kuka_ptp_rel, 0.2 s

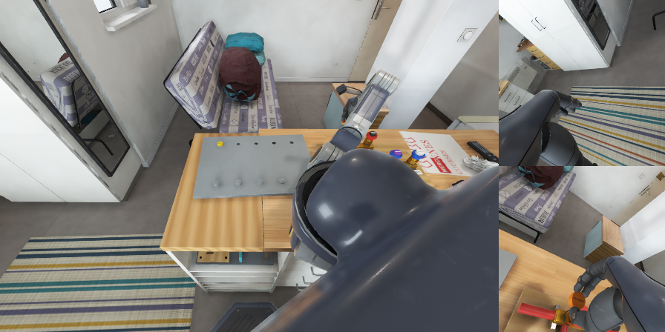R joints 69 66 19 46 -3 -76 -25, 277 -821 1081, 0 0 -100, 53 -85 0, 21, tips 15 29 124, 23 64 125, 6 64 125, -10 43 56, -22 42 51. L joints 89 54 -77 120 50 -82 18, 422 329 1065, 0 0 -100, -100 0 0, 96, tips 15 12 123, 21 -106 124, 4 -106 125, -13 -107 122, -28 -104 102. Torso joints 690. Base. Head -45 48. Camera 88 -57 1549, 47 -47 -74, -71 -71 0

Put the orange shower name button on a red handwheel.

R: PTP_REL {A1 3.50, A2 3.30, A3 0.43, A4 -6.04, A5 0.71, A6 1.98, A7 -2.64}
R: GRIP(5.9)
L: PTP_REL {A1 -0.05, A2 0.01, A3 0.01, A4 -0.08, A5 0.00, A6 0.02, A7 -0.01}
